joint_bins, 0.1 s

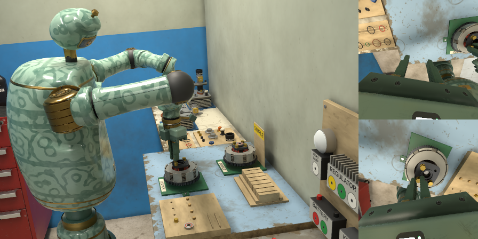R joints 105 6 -113 105 115 -79 89, 371 17 949, 0 0 -100, 50 -87 0, 11. L joints 102 55 -93 125 129 -109 85, 388 222 1044, 0 0 -100, -34 -94 0, 45. Torso joints 353. Base. Camera 242 -1300 1519, 11 94 -31, 99 -14 -7

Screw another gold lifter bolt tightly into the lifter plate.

134 125 122 128 131 136 168 15 128 128 128 128 128 128 128 105 128 128 128 128
